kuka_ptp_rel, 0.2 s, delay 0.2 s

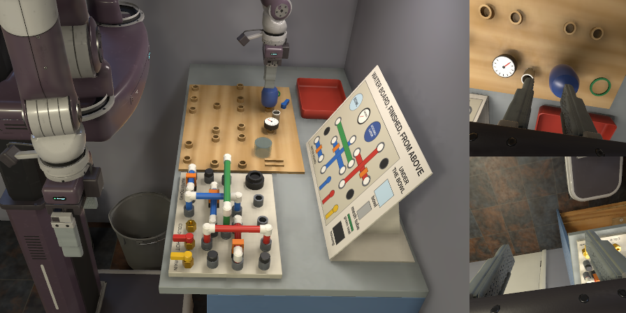R joints 80 15 16 147 -3 1 -77, 94 -381 247, 0 0 -100, 0 100 0, 94. L joints 16 38 44 70 1 28 -17, 458 301 136, -1 -1 -100, 1 100 -1, 37. Torso joints 928. Base. Camera 322 -905 828, 3 77 -63, 100 -1 4

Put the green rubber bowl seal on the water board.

L: PTP_REL {A1 3.76, A2 10.35, A3 -4.55, A4 -8.61, A5 0.01, A6 2.77, A7 -3.80}
